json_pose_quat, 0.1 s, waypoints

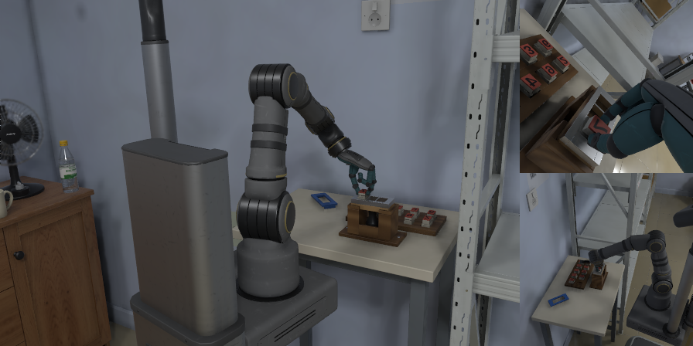R 436 8 123, 3 -4 -100, 19 -98 5, 5, tips 12 27 104, 13 53 105, 5 38 53. Base. Camera -632 -666 545, 69 67 -28, 69 -72 -4
{"arm": {"position": [0.436, 0.008, 0.123], "rotation": [0.022, 0.995, 0.098, 0.015], "gripper": 0.005, "thumb": [0.012, 0.027, 0.104], "index": [0.013, 0.053, 0.105], "middle": [0.005, 0.038, 0.053]}, "base": [0.000, 0.000, 0.000]}

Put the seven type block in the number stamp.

{"arm": {"position": [0.436, 0.007, 0.119], "rotation": [0.012, 0.995, 0.098, 0.006], "gripper": 0.000, "thumb": [0.014, 0.039, 0.101], "index": [0.015, 0.041, 0.102], "middle": [0.005, 0.037, 0.053]}}
